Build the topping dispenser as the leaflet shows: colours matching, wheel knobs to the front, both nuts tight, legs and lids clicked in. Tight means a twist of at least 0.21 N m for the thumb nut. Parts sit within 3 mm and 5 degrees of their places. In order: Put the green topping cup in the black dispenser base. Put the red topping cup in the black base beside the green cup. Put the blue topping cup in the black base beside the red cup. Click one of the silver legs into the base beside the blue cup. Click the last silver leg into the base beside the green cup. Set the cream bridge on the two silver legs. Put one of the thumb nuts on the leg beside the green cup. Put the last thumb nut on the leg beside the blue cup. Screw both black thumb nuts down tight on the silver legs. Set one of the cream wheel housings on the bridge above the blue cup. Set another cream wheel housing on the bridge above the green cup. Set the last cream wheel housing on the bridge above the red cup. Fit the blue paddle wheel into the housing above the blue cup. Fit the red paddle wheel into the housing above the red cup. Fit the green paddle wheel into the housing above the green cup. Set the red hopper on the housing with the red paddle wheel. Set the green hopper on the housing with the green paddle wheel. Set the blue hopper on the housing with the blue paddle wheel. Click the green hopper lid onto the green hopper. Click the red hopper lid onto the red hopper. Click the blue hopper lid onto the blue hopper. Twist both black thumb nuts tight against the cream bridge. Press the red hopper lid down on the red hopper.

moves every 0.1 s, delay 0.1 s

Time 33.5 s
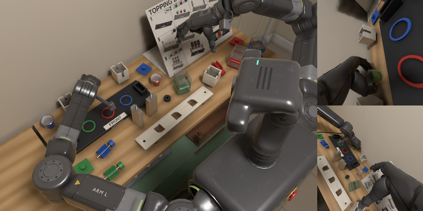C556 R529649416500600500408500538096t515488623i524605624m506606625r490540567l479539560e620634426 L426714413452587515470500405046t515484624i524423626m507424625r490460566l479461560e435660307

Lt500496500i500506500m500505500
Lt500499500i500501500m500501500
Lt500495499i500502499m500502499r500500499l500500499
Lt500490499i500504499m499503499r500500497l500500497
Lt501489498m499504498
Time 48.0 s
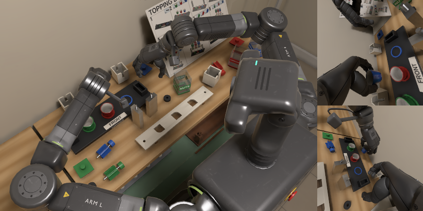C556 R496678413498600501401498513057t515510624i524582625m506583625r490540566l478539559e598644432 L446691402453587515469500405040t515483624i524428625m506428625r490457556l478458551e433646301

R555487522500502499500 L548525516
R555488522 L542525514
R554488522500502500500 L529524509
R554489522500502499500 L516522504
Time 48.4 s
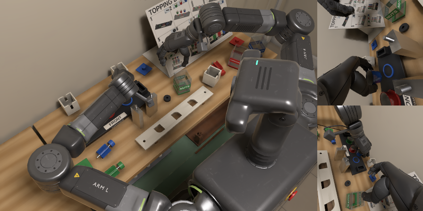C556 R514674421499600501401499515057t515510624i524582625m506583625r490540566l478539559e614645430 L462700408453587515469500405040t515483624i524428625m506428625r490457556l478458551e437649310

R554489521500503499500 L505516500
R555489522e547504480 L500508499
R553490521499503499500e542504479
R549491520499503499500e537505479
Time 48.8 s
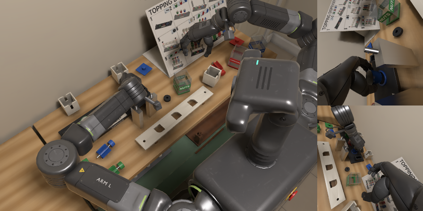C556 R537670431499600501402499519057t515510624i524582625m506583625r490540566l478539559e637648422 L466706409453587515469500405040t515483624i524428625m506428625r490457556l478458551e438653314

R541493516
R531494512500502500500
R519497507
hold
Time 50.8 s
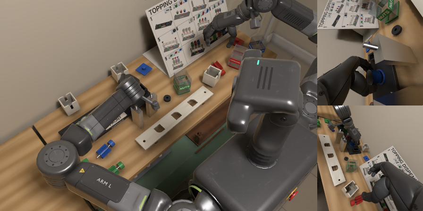C556 R553667438499600500402500522057t515510624i524582625m506583625r490540566l478539559e646650416 L465709409454588513469498405040t515483624i524428625m506428625r490457556l478458551e438654314

L500504499
L500502498
hold
hold
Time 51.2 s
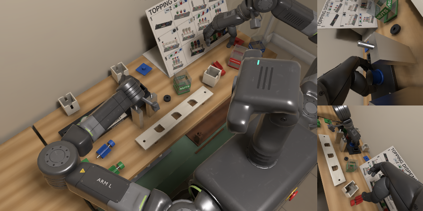C556 R553667438499600500402499522057t515510624i524582625m506583625r490540566l478539559e646650416 L465710409454588513469498405040t515483624i524428625m506428625r490457556l478458551e438655314

hold
Lt501494499i499503499m500502499
Lt501500500i500500501m500500501
Lt500501500i500499500m500499500
Lt500502500i500498500m500498500
Lt500502500i500498499m500498499
Lt500503500i500497500m500497500
Lt500506500i500492500m500491500r500501504l500501503
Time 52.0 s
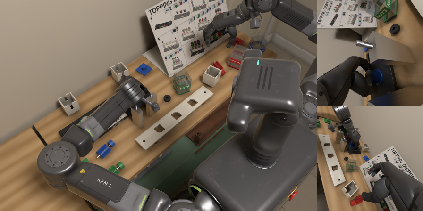C556 R553667438499600500402500522057t515510624i524582625m506583625r490540566l478539559e646650416 L465710409454588513469498405045t515485624i524425625m506426625r490457556l478458551e438655314

Lt500504500
Lr500502507l501502506
Li500498500l500501504
Lr500500504l500500503
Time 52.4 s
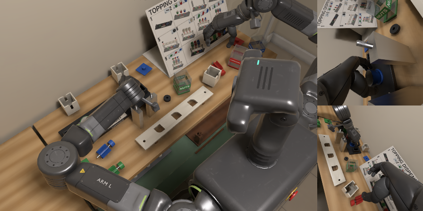C556 R553667438499600500402499522057t515510624i524582625m506583625r490540566l478539559e646650416 L465710409454588513469498405057t515490624i524418625m506417625r490459562l478460556e438655314

Lr500500502l500500502
R496499496500502500500t500506500i500494500m500495500 Lt500499500r500500502
R489500491500505500500t500511500i500490500m500489500 L499499497
R478501484500508500500t500505500i500498500m500498500 L499494497r500500502l501500501
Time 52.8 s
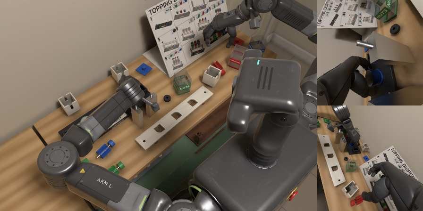C556 R552668437499600500403500525048t515515624i524577625m506578625r490540566l478539559e645650417 L465710409454588513469498405057t515489624i524418625m506417625r490459565l478460558e438655314

R466503475500510500500t499500500i500499500m500499500 L499485497r500501501e499489498
R456504469500511500500t500503500i500497500m500497500 L499474497500499499500
R451505466500511500500m500495500e458485522 L497467494500498498500l500501501
R449505464500511500500 L494462485499496496500
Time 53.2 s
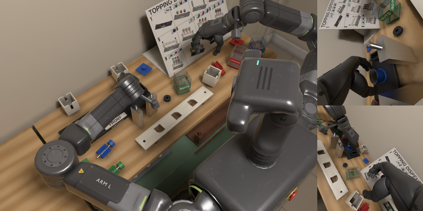C556 R537670427500600499407500538040t515519624i524574625m506574625r490540566l478539559e634647424 L464703408455589512470498405057t515489624i524418625m506417625r490460566l479460559e437650312

R448506463500510500500t500503500i500498500 L488459473498494493500
R449507463500510500500t500507499i499496499m500497499r500501498l500501498 L483461462498492491500
R449507463500509500500t500501500i500499500m500499500r500501500l501500500 L480465455498492491500
R448507463501510500500i500501500r500500501e430484508 L479469450498492492500
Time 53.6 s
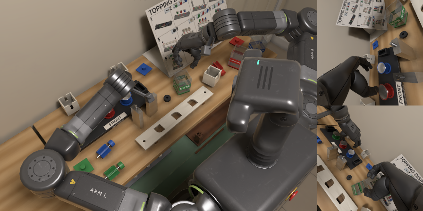C556 R520672415500600499412500548032t515524624i523570625m506572625r490540565l478539559e617642429 L460690398462592507477498403057t515489624i524418625m506417625r490460566l478461559e435645304

R449508463500510500500e430483502 L478474448498493492500
R451508465500511501500 L477476448499493492500e494495445
R455509468500512501500 L477479447499493492500e497498443
R463509474501511501500 L478480447499494493500e501499444
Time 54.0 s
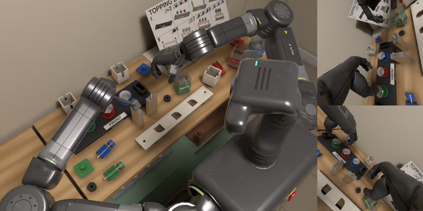C556 R499676400500600500421500561035t515522624i524572625m506572625r490540566l479539559e585635429 L451680376473596502488499401057t515489624i524418625m506417625r490460566l478461559e431642279

R475510481500509500500 L478482446499494493500
R487507490500506500500 L478483447499494493500
R496504497 L478484447499493493500
R500500500 L478485447499493492500
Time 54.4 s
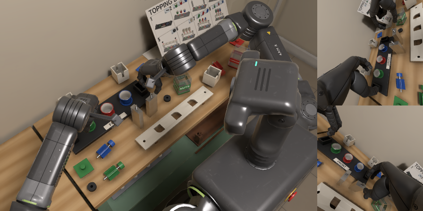C556 R491679395500600500427500568035t515522624i524572625m506572625r490540566l479539559e573635427 L442673355482598500496499400057t515489624i524418625m506417625r490460566l478461559e433644258

L477486446500492492500
L477487447500492491500
L479489452500491491500
L484491462500492491500
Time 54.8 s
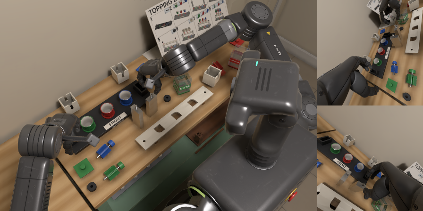C556 R491679395500600500427500568035t515522624i524572625m506572625r490540566l479539559e573635427 L435669337492600499505500400057t515489624i524418625m506417625r490460566l478461559e438648243

L489493474500494493500
L495496485500496496500
L498498494500498498500
hold
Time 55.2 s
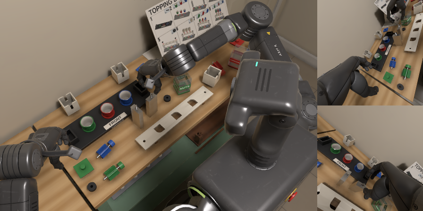C556 R491679395500600500427500568035t515522624i524572625m506572625r490540566l479539559e573635427 L431668328500600500513500401057t515489624i524418625m506417625r490460566l478461559e443651234

hold
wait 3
R502499500 L502499501
R503500501
L502499501
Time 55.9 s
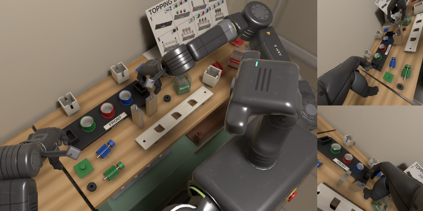C556 R491679395500600500427500568035t515522624i524572625m506572625r490540566l479539559e573635427 L431668328501600500513500401057t515489624i524418625m506417625r490460566l478461559e443651234

L502498501
hold
hold
R500506500
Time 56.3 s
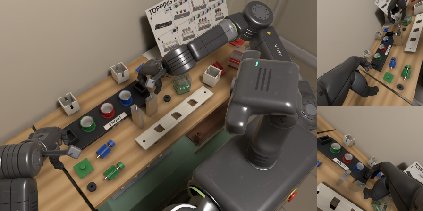C556 R492679396500600500427500568035t515522624i524572625m506572625r490540566l479539559e574635427 L431668328500600500512499401057t515489624i524418625m506417625r490460566l478461559e443651235

R500513500
R500518500
R501517500
R502517500
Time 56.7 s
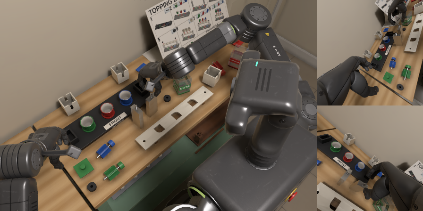C556 R491684396500600500427500568035t515522624i524572625m506572625r490540566l479539559e573638427 L431668328500600500512500401057t515489624i524418625m506417625r490460566l478461559e443651235

R502515500
R501514500
R501514500
R501515500
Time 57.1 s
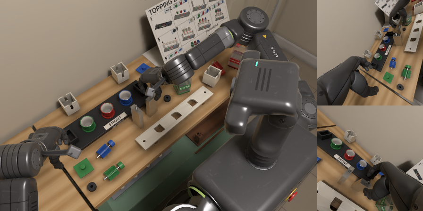C556 R491690396500600500427500568035t515522624i524572625m506572625r490540566l479539559e573641428 L431668328500600500512500401057t515489624i524418625m506417625r490460566l478461559e443651235

R502515500t500502500i500498500m500497500
R502514500t500505500i500495500m500495500
R502513500
Rt500504500i500495500m500495500
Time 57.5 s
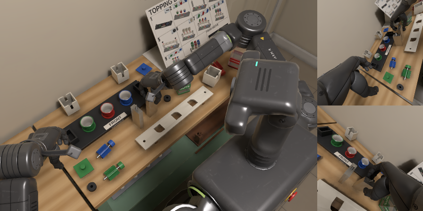C556 R491695396500600500426500568031t515524624i524570625m506570625r490540566l479539559e572644428 L431668328500600500512500401057t515489624i524418625m506417625r490460566l478461559e443651235

R501503500t500504500i500495500m500495500
Rt500504500i500495500m500495500
Rt499504500i500495500m500495500
Rt499504500i500495500m500495500
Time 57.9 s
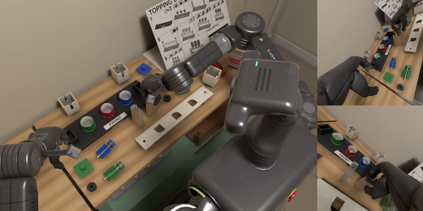C556 R491698396500600500427500568020t516529624i524564625m506563625r490540566l479539559e572646429 L431668328500600500512500401057t515489624i524418625m506417625r490460566l478461559e443651235

Rt500504500i500495500m500495500
Rt500501500i500499500m500499500
Rt502520493i498492497m499492496r500500498l500501499
Rt505538482i497483493m499483491r500500497l500500498
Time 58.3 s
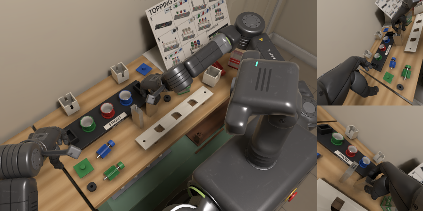C556 R491698396500600500427500568016t515530625i524560626m507560626r490540566l479539559e572646428 L431668328500600500512500401057t515489624i524418625m506417625r490460566l478461559e443651235

Rt507548471i496476488m498476486l500500497
Ri496475488r500500497l501500497
R501494500i496474487m497475485r500500497
R501485500r500500497l501501498
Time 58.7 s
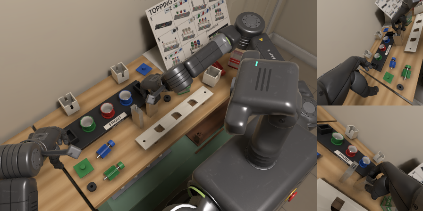C556 R491698396500600500427500568011t515534624i522560625m507560625r490540563l479539556e572646428 L431668328501600500512500401057t515489624i524418625m506417625r490460566l478461559e443651235

R501478501500497501500r500500497l500500498
R500477502500493501500e508486500
R500481504500488500500i497473487r500500497l500500498e512491502
R498484506500483500500e516496504 L502499500
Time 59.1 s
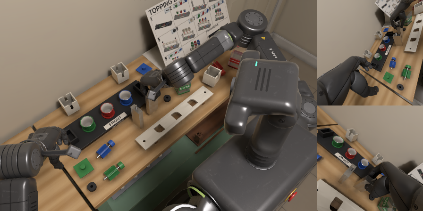C556 R491691396500600500423500563011t516534624i522560625m506559625r490540560l479539554e575641429 L431668328501600500512500401057t515489624i524418625m506417625r490460566l478461559e443651235

R497488509500480500500e518501505
R496489511500479500500t506546472i495474488r500501499l500501499
R495489512500479500500
R494489513499479501500
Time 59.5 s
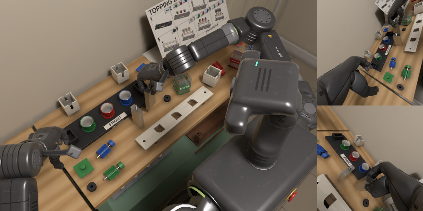C556 R490687399500600500411500545011t515534624i524560625m506560625r491540558l479540552e580642430 L431668328500600500512500401057t515489624i524418625m506417625r490460566l478461559e443651235

R494491515500478501500r499501499l500501499
R494491516500478501500
R494491517500478500500
R493492517500478500500r500501499
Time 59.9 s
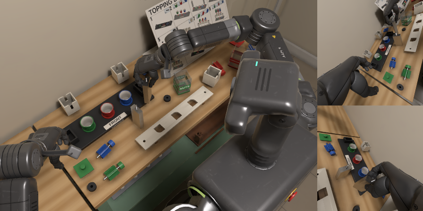C556 R487684404500600500402500518011t515534624i524560626m506560625r490541557l478541551e584644431 L431668328500600500512500401057t515489624i524418625m506417625r490460566l478461559e443651235

R492493517500478500500
R492494516500478501500
R493494516500478501500
R494495515501479501500
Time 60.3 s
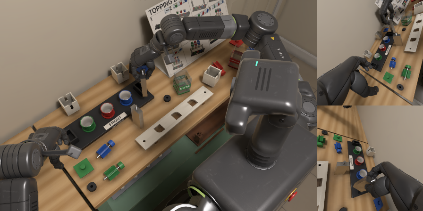C556 R483682411500600499401500490011t515534624i524560626m506560625r490542556l478541551e582647431 L431668328500600500512500401057t515489624i524418625m506417625r490460566l478461559e443651235

R495496515501479500500
R495497514500479500500
R495497513500478500500e481503495
R496498510500478500500e480502495
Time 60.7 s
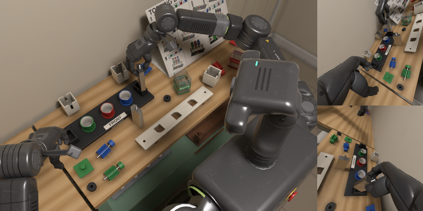C556 R480681417500600499409500460011t515534624i524560626m506560625r490542556l478541551e576651430 L431668328500600500512500401057t515489624i524418625m506417625r490460566l478461559e443651234

R497498508501479501500e480501495
R498500506501481500500e481503494
R499502504501486500500e486502495
R501509502500492500500e492505497
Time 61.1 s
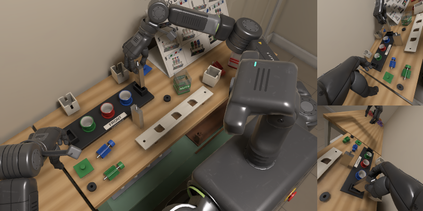C556 R479681420500600500421500439011t515534624i524560626m506560625r490542556l478541551e570651428 L431668328500600500513500401057t515489624i524418625m506417625r490460566l478461559e443651235

R502512501
hold
hold
hold
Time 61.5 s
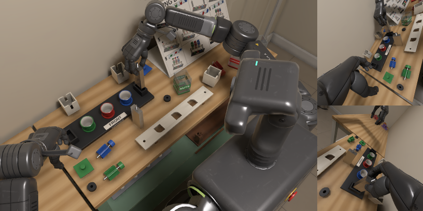C556 R479685421500600500425500433011t515534624i524560626m506560625r490542556l478541551e569653428 L431668328500600500512499401057t515489624i524418625m506417625r490460566l478461559e443651234

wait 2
R502501500499499500500
R503503501498498500500
R502505501
R502504500499499501500
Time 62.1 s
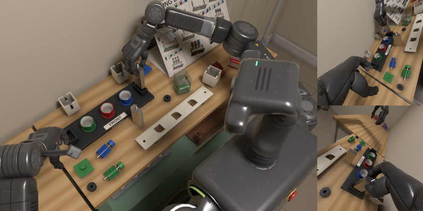C556 R479686421500600498426499432011t515534624i524560626m506560625r490542556l478541551e568654428 L431668328501600500513500401057t515489624i524418625m506417625r490460566l478461559e443651234

R501505499
R502504500
R502502500
R502500500
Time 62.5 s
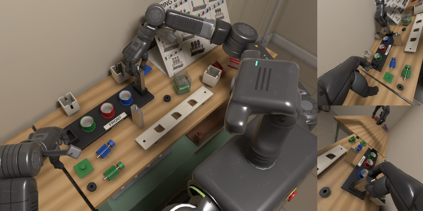C556 R479688421500600498427498432011t515534624i524560626m506560625r490542556l478541551e569656428 L431668328501600500512500401057t515489624i524418625m506417625r490460566l478461559e443651234

hold
hold
Ri495474486r500501499
R501501500
R501506500
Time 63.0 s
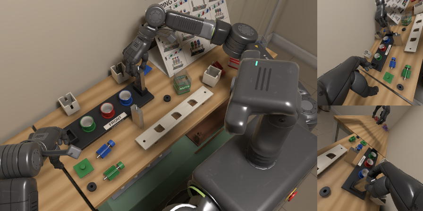C556 R479688421500600498427498432011t515534624i524560625m506560625r490542556l478541551e569656428 L431668328500600500512500401057t515489624i524418625m506417625r490460566l478461559e443651234

R501511500
R502513500
R502512500
R502512500
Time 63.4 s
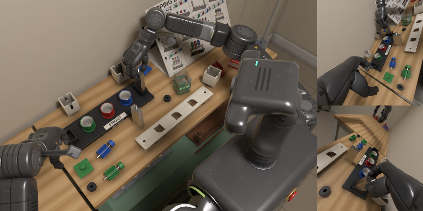C556 R479692421500600498427498432011t515534624i523560625m506560625r490543556l478541551e569658428 L431668328501600500512499401057t515489624i524418625m506417625r490460566l478461559e443651234

R501512499
R502516500
R501518501
Rt507546471i496475488m498476486
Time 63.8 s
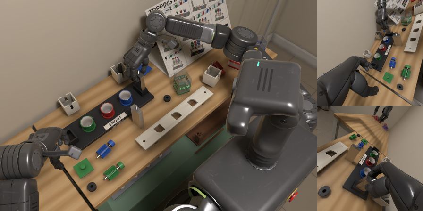C556 R479694420498600498427497432011t515534624i523559625m506559625r490543556l478541551e569660428 L431667328500600500512500401057t515489624i524418625m506417625r490460566l478461559e443651234

R502517502
hold
R502516501
hold
